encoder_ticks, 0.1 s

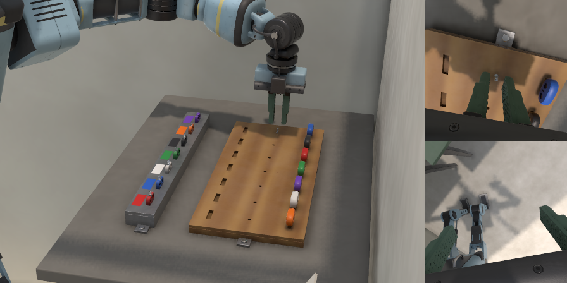R joints 28 127 27 123 -45 89 -138, 331 -320 332, 0 0 -100, 0 -100 0, 110. L joints -33 88 53 77 -90 83 -71, 369 691 55, -1 0 -100, 83 55 -1, 18. Torso joints 400. Base. Camera 1327 -463 720, -64 63 -44, 70 72 1
2371,3493,2356,3451,1540,3063,477,110,1673,3045,2654,2929,1029,2997,1240,18,400,0,0,2048

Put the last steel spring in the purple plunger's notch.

2370,3493,2356,3451,1540,3063,477,110,1671,3045,2650,2930,1029,2988,1241,18,400,0,0,2048
